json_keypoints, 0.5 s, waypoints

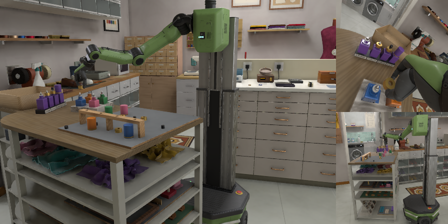R 488 -626 1025, -2 -2 -100, -10 -99 2, 14, tips 15 27 124, 15 67 125, 7 44 66, -10 42 59. Base. Camera 1714 594 1260, -86 -46 -24, -47 88 -2
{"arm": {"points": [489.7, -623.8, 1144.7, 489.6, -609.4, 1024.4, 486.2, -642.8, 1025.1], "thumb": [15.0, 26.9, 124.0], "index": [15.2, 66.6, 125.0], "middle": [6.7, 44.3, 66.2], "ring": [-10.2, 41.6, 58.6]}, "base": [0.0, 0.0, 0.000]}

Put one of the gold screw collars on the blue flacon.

{"arm": {"points": [496.3, -622.4, 1129.6, 497.3, -613.4, 1009.6, 495.6, -633.3, 1009.7], "thumb": [15.0, 31.8, 123.0], "index": [15.2, 62.3, 123.9], "middle": [6.6, 44.4, 66.2], "ring": [-10.2, 41.6, 58.5]}, "base": [0.4, 0.0, 0.000]}
